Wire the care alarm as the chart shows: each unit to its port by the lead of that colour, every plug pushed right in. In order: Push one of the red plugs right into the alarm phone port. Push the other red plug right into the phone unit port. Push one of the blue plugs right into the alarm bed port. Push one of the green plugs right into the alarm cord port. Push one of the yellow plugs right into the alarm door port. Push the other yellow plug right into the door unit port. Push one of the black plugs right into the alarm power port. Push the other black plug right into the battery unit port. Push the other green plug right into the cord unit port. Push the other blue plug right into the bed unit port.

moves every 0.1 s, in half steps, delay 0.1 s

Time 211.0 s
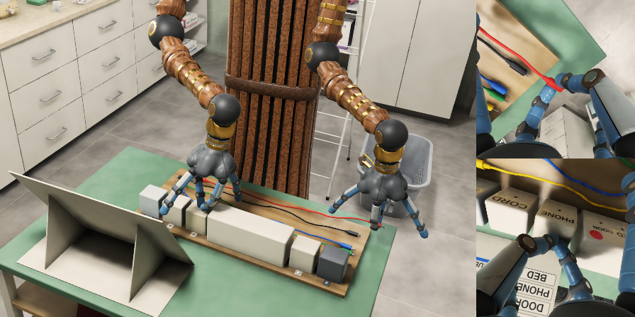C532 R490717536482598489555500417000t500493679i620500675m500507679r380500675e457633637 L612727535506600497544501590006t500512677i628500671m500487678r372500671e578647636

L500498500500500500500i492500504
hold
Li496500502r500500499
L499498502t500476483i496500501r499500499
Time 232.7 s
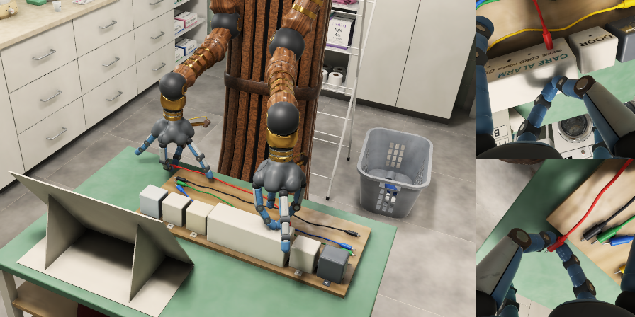C532 R463731606497600501457500410006t500488678i633500667m500513678r369500670e503647701 L539712512502598479600499507000t500506678i616500677m500491678r382500677e549637630

R523436468504474508500i492500505
R533448453504458508500i492500505
R538464444502450505500i492500504
R540476440501450503500i491500504
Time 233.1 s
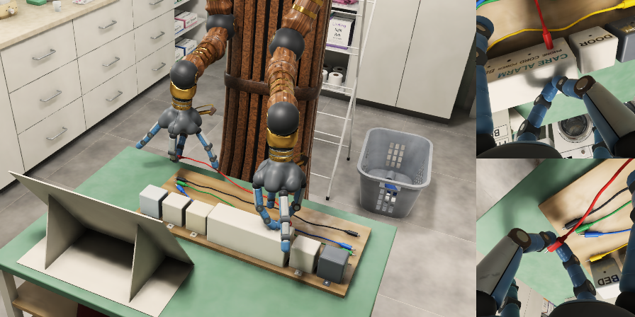C532 R468719598490600501479499402006t500488678i624500673m500513678r373500673e499648699 L539712512502598479600499507000t500506678i616500677m500491678r382500677e549637630

R540484440501450503500
R539488442499448502500
R538488444499448502500
R538490444499450502500
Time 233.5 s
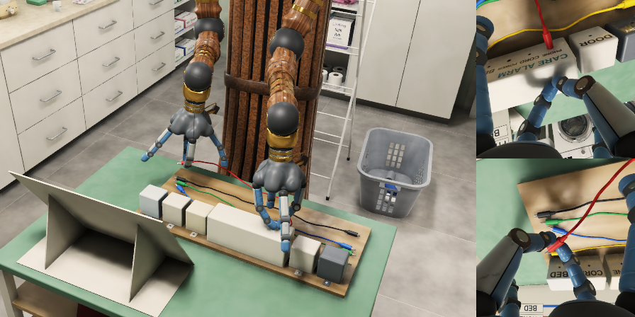C532 R477715585488599498518500402006t500488678i616500676m500513678r374500673e489649691 L539712512502598479600499507000t500506678i616500677m500491678r382500677e549637630

R539490442497450501500
R539490442497450501500
R538490444497450501500
R538492444497450501500
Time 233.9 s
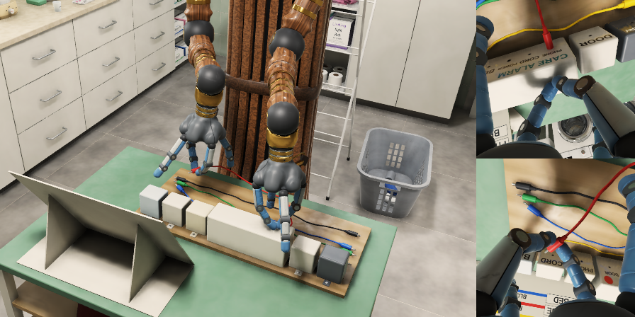C532 R485713573487599493554501416006t500488678i616500676m500513678r374500673e480649682 L539712512502598479600499507000t500506678i616500677m500491678r382500677e549637631

R539496442498448499500
R537504441496450499500e458490446
R533524442496454500500e460488447
R525544445496458500500e470486448
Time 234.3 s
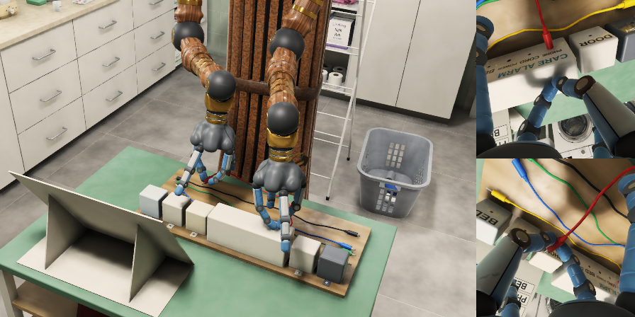C532 R493714560490599487582501442006t500488678i616500676m500513678r374500673e471648670 L539712512502598479600499507000t500506678i616500677m500491678r382500677e549637631

R517556461499474497500
R503560480499492497500
R496548492
R496530499
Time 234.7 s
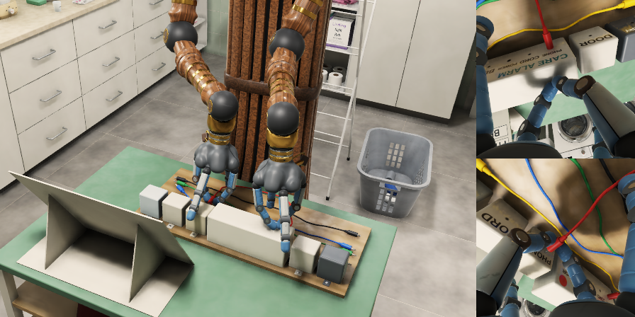C532 R496726552492599486590501456006t500488678i616500676m500513678r374500673e467645660 L539712512502598479600499507000t500506678i616500677m500491678r382500677e549637631

R498514499
hold
hold
hold
hold
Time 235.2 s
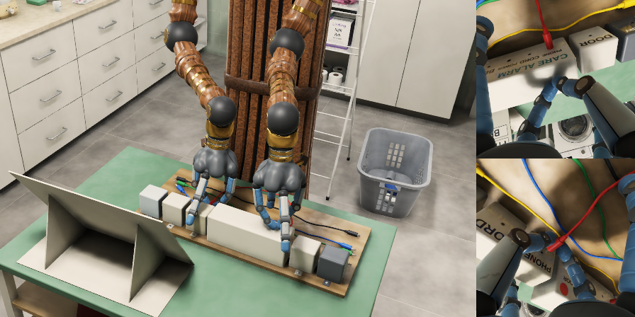C532 R495728552492599485590500456006t500488678i616500676m500513678r374500673e467645660 L539712512502598479600499507000t500506678i616500677m500491678r382500677e549637631

hold
R503502499
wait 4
R500500500
R498500499500504500500i499500501m500462469r497500498
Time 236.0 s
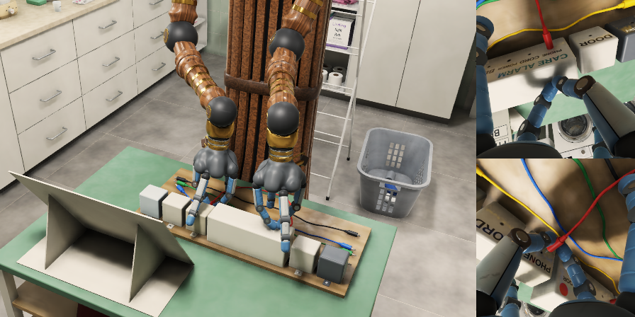C532 R496729552492599485590500456006t500488678i616500676m500513678r374500673e467645660 L539712512502598479600499507000t500506678i616500677m500491678r382500677e549637631

R499502497498510499500
R499502497498512499500
R499502497
R499500497
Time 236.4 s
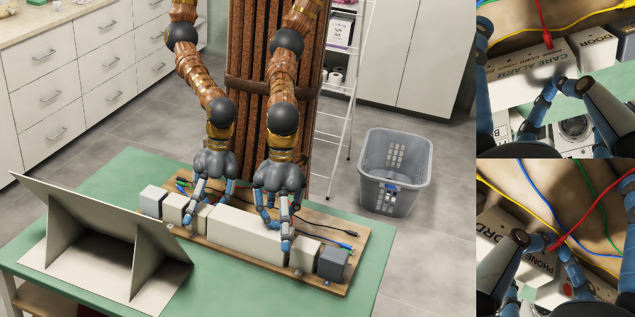C532 R495729551492598484587499450006t500488678i615500677m500513678r374500673e467645660 L539712512502598479600499507000t500506678i616500677m500491678r382500677e549637631

R500500496
R498500493
R495500492
R496500492
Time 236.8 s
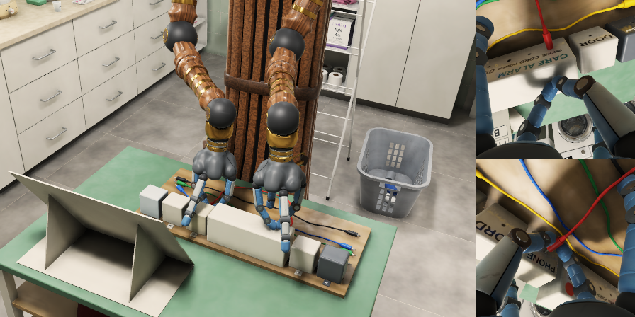C532 R495729550492598484587499450005t500488678i615500677m500513678r373500673e466644658 L539712512502598479600499507000t500506678i616500677m500491678r382500677e549637631

hold
R500498496
hold
hold
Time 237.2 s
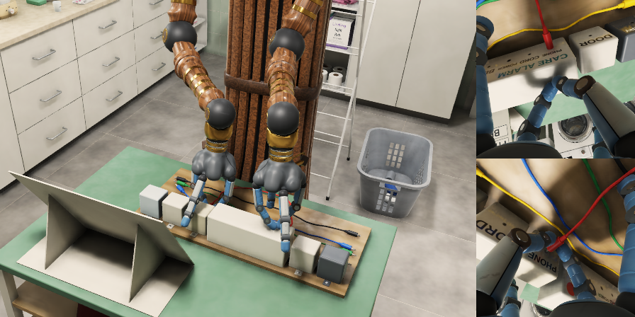C532 R494729550492598485587499450005t500488678i615500677m500513678r373500673e466644658 L539712512502598478600499507000t500506678i616500677m500491678r382500677e549637631

R497500490
R496500483
R494498481
R494498483
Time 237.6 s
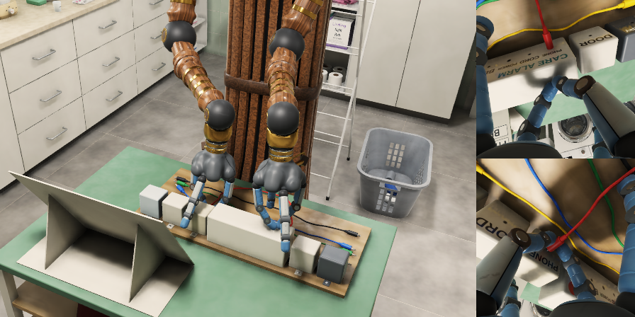C532 R494729549492599485587500450005t500488678i615500677m501513678r373500673e465643656 L539712512502598478600499507000t500506678i616500677m500491678r382500677e549637631

R493498480
R491498478
R493498480
R494498483
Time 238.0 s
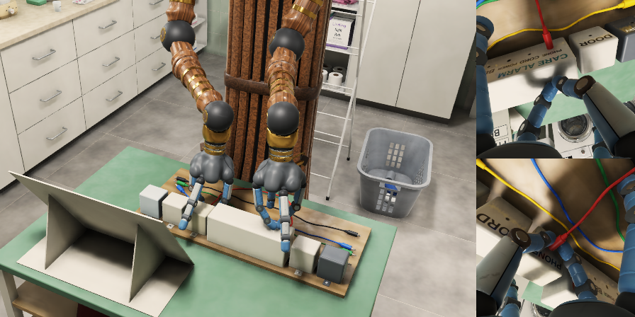C532 R493729547492599485586500450005t500487678i615500677m504512677r373500673e465642654 L539712512502598478600499507000t500506678i616500677m500491678r382500677e549637631

R496498483
R494498483
R497498486
R499498491
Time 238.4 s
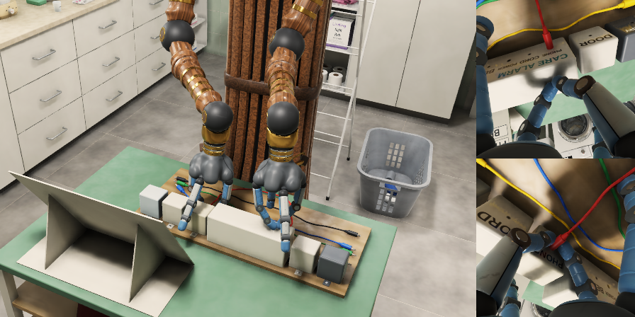C532 R493729546492599486586500450005t500487678i615500677m505512677r373500673e464642653 L539712512502598478600500507000t500506678i616500677m500491678r382500677e549637630

R501498498
R505498504
R505498504
hold
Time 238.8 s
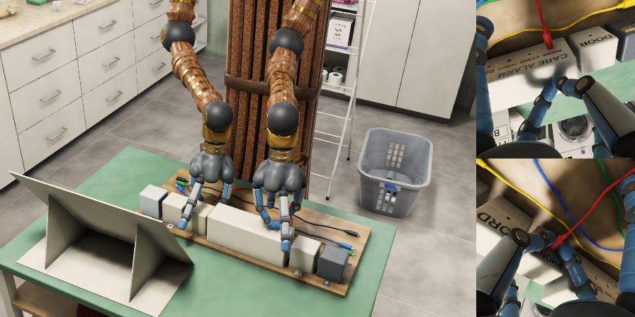C532 R493729547492598485586499450005t500487678i615500677m504512677r373500673e465643654 L539712512502598479600499507000t500506678i616500677m500491678r382500677e549637631

L499524502
hold
Rt500528480i501500500m496463471r497500498 L499520502m500509495
Rt500520486i508500496m496472480r495500496 L501502503t500499498i508500496m500504497r493500496
Rt500505495i517500491m496492494r490500493 L511480504502494501500t500508500i517500491m500495499r481500488e492496499
Rt500494500i523500486m496506501r483500487 L542470507506478502500t500515502i528500482m500489500r480500487e488492493
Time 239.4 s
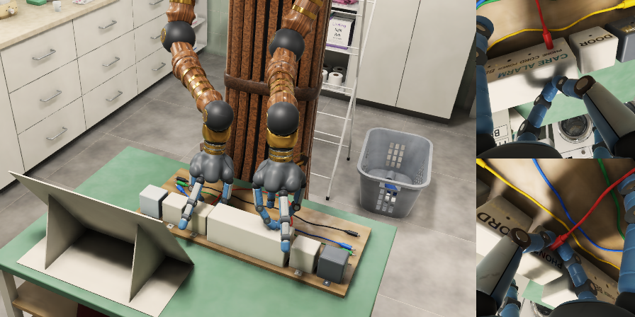C532 R493729547492598485587499450005t500487678i617500676m504512677r373500672e465643655 L539712512502598479600499507000t500506678i617500677m500491678r381500676e549638631

R500494504t500493500i520500486m496509502 L572472512509462504500t500512501r482500487e491490484
R500476504499500502500t500494501i515500488m496509503r491500492 L590488517511454504500i512500491r488500491e494490476
R500452504t500497501m499505502r495500496 L592500516513452505500i505500495r492500494e493488467
R499430504r495500496 L589506512513452505500r495500496e495486462
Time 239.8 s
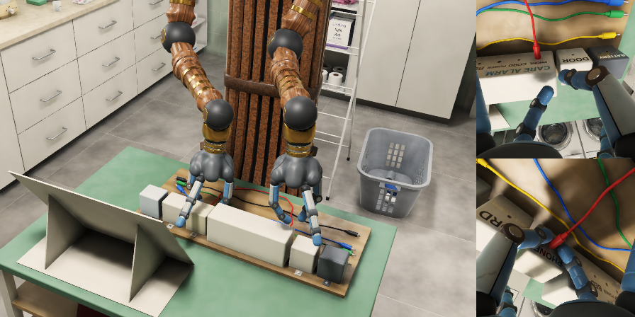C532 R493727547491598484587500450020t500480678i641500661m500519678r359500662e465643656 L552708514504599486595501532019t500520679i644500660m500481678r359500661e548637630

R490418505500504500500t500501500m501500500r497500497 L589508512513452505500i503500497e498486459
R459430508500516500500r496500496 L589510514511452506500e501486458
R427452513501526503500 L589516514510454508500e505486457
R410472517499532502500m500499500 L589528514510456508500e513488454
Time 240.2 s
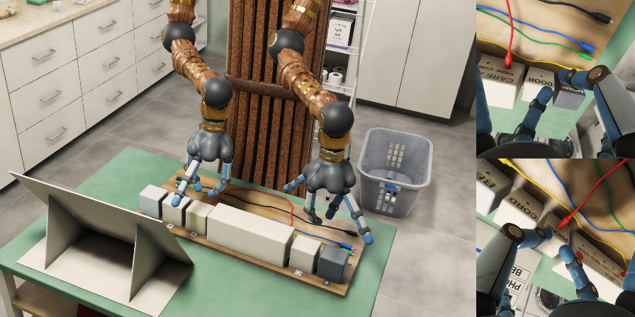C532 R489711548491598484584499446021t500480679i645500657m500521679r357500660e465644659 L572710517502600496577501564020t500520679i642500661m500480678r354500657e548634622

R406488518499534502500 L581542513508458507500i505500496e519490456
R404496517500536504500 L556554510504470506500e521496467
R408500519500534504500 L530558505501484503500i503500497e520500480
R426514515499526504500 L511550504e515502489
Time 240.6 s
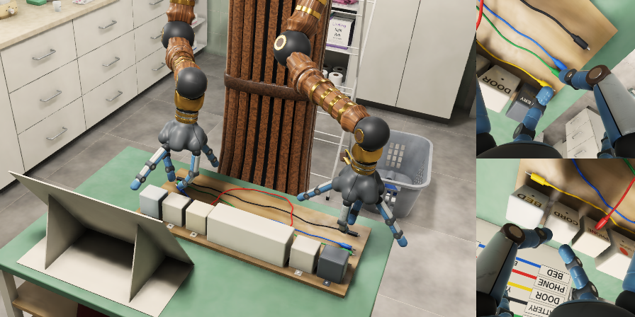C532 R469707551486598486568500426021t500480679i645500657m500520679r354500658e464645664 L588719520496600502555500584020t500520679i646500658m500480678r354500657e551633614

R447524510499518502500 L503534503
R474526507501510503500 L500516504
R492520504
R501510503 L499498502
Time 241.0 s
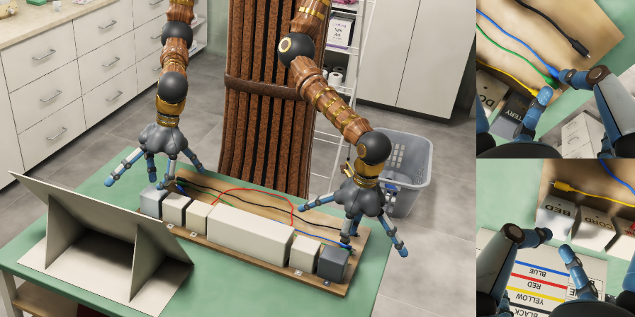C532 R457711553483598489556500417020t500480679i645500657m500520679r354500658e463646666 L590727520496600502553500585020t500520679i646500657m500480678r354500657e554633613

R501502503
hold
hold
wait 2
R499498504 L499498504
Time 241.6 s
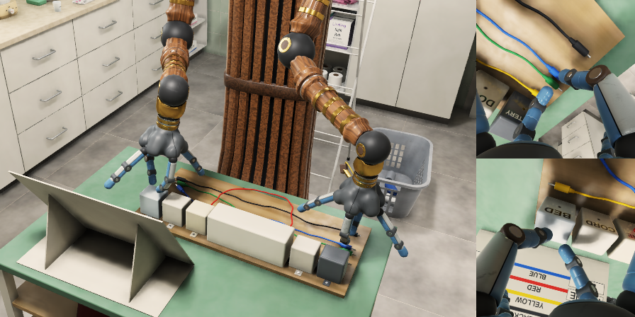C532 R457713553482598489556501417020t500480679i645500657m500520679r354500658e463646666 L590727520496600502553500585020t500520679i647500657m500480678r354500657e554634613

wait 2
L501498503
hold
Rt500503500m500497500 L501500503t500497500m500502501
Rt500505500m500494500 L499514502t500495500m500504501
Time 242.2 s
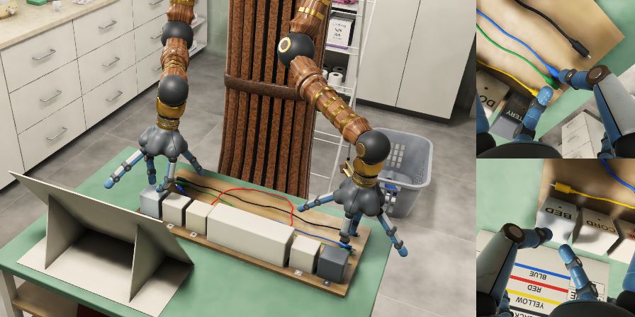C532 R457713553482598489556501417020t500480679i645500657m500520679r354500658e463646666 L590727520496600502553500585020t500520679i647500657m500480678r354500657e554634613

R501500503t500505500 L499530502t500495500m500505500
R501504503t500505500m500494499 L499534504t500495500i499500501m500506500
R501506503498500499500t500505500m500494499 L501530503500498500500t500497498i498500502m500505497r502500501
R499508502t500505500m500494500 L499520502t500498500i499500500m500502500r501500500
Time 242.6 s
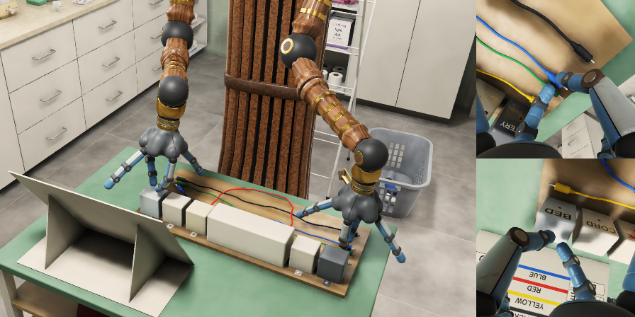C532 R457714553482598489556501417007t500486679i645500657m500514679r354500658e464646666 L589733520496600502553500585007t500514679i646500657m500487679r354500657e555634613

R499512502t500505500m500495500 L499512502t500498499i499500501m500503499r500500501
R499514502t500505500m500495500 L504508500500498500500t500495498i495500504m500506498r503500503
R499512502t500503498i499500501m500495497r501500501 L512508496500496500500i493500506r505500504
R500512500t500507496i496500504m500490494r506500505 L526506488500492500500i492500506r508500506
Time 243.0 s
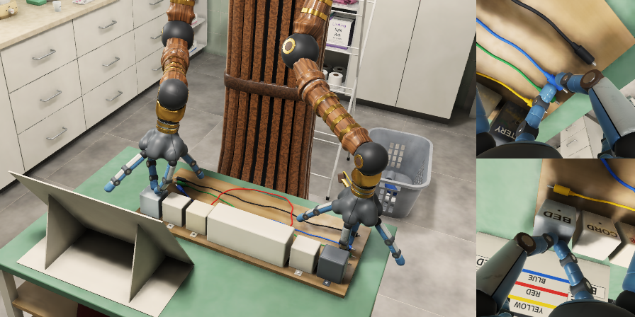C532 R456716554482598488556500417000t500492680i645500657m500509680r354500658e464646666 L590735520496600503551500586004t500513678i643500660m501489678r356500659e556634611

R502514501t500505497i492500506m500493496r508500506 L538506484500490500500i492500506r508500506e512486462
R502516501t500507497i492500506m500490495r508500506 L548506482500490500500i492500506m498505497r507500505
R502520501501502498500i492500506r508500506 L546502481500492500500i492500505m497505497r506500504
R502522501i492500505r508500505 L538502484i492500505m496505497r506500504
